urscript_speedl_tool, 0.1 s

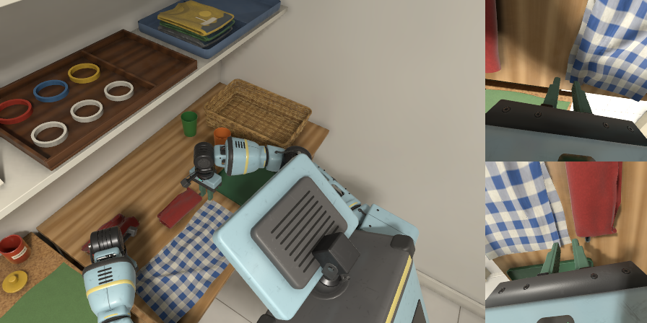R -64 1014 740, 4 100 -4, -82 5 56, 24. L -291 1016 420, 4 100 -2, 83 -5 -56, 24. Base. Camera 1867, 5 74 67, 100 -7 0

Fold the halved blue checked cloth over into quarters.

speedl(in_tool([-0.001, -0.009, -0.057, -0.08, -0.02, 0.00]), a=5) # right
rq_move(193) # right
speedl(in_tool([0.000, 0.011, -0.062, 0.04, 0.01, 0.00]), a=5) # left
rq_move(193) # left
set_base([0.000, 0.000, 0.00])
